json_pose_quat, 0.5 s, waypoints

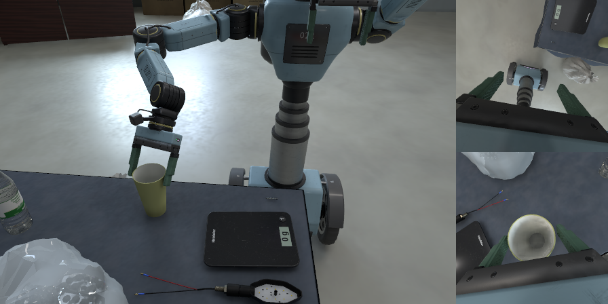R 595 -414 119, 58 -17 -80, -29 -96 -1, 96. L 421 25 427, 0 0 -100, 0 -100 0, 110. Camera 1198 -149 625, -82 -9 -57, -10 99 0
{"right": {"position": [0.595, -0.414, 0.119], "rotation": [0.042, 0.938, -0.141, 0.315], "gripper": 0.096}, "left": {"position": [0.421, 0.025, 0.427], "rotation": [0.000, -1.000, 0.000, 0.000], "gripper": 0.110}}

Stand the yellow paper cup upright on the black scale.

{"right": {"position": [0.611, -0.418, 0.098], "rotation": [0.041, 0.937, -0.141, 0.317]}, "left": {"position": [0.421, 0.026, 0.427]}}
